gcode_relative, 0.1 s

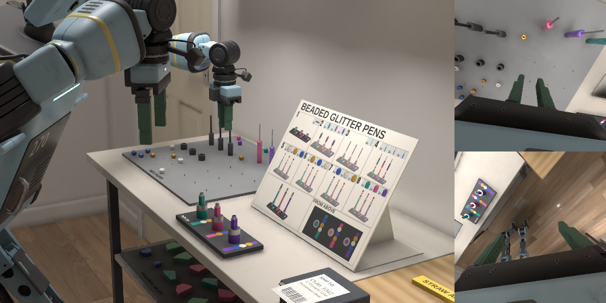R 424 -288 1134, 0 0 -100, 0 -100 0, 110. L 464 472 939, 1 -1 -100, 57 -82 1, 26. Base. Camera 688 -1443 1454, -11 95 -30, 99 11 0

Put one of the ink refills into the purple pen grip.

T2 G91 G1 X-0.3 Y22.7 Z2.3
